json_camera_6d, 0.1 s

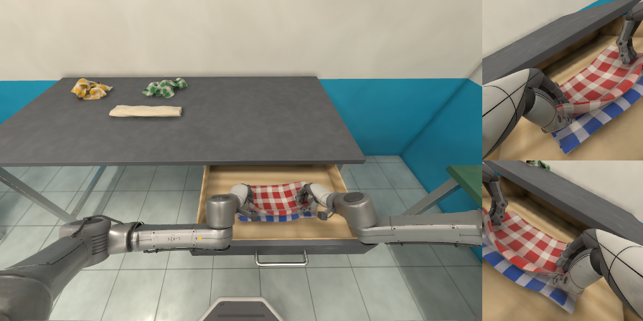R 231 167 737, -24 60 76, -20 -80 57, 17, tips 16 34 134, 25 67 135, 7 67 135, -11 68 131. L 29 170 735, 24 60 76, -18 80 -57, 16, tips 16 -34 134, 25 -66 135, 6 -67 135, -11 -67 131. Base. Head 0 48. Camera 1387, 0 -67 -75
{"right": {"position": [0.231, 0.167, 0.737], "rotation": [-0.949, 0.013, -0.315, -0.199, -0.799, 0.567], "gripper": 0.017, "thumb": [0.016, 0.034, 0.134], "index": [0.025, 0.067, 0.135], "middle": [0.007, 0.067, 0.135], "ring": [-0.011, 0.068, 0.131]}, "left": {"position": [0.029, 0.170, 0.735], "rotation": [0.954, 0.001, -0.301, -0.181, 0.800, -0.572], "gripper": 0.016, "thumb": [0.016, -0.034, 0.134], "index": [0.025, -0.066, 0.135], "middle": [0.006, -0.067, 0.135], "ring": [-0.011, -0.067, 0.131]}, "base": [0.000, 0.000, 0.000], "head": [0.001, 0.838]}

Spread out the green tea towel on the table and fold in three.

{"right": {"position": [0.231, 0.168, 0.734], "rotation": [-0.949, 0.013, -0.315, -0.199, -0.799, 0.567], "gripper": 0.023, "thumb": [0.015, 0.031, 0.134], "index": [0.025, 0.070, 0.135], "middle": [0.007, 0.070, 0.135], "ring": [-0.011, 0.071, 0.131]}, "left": {"position": [0.029, 0.170, 0.732], "rotation": [0.954, 0.001, -0.301, -0.181, 0.800, -0.571], "gripper": 0.021, "thumb": [0.015, -0.032, 0.134], "index": [0.025, -0.069, 0.135], "middle": [0.006, -0.069, 0.135], "ring": [-0.011, -0.070, 0.131]}, "base": [0.000, 0.000, 0.000], "head": [-0.001, 0.837]}
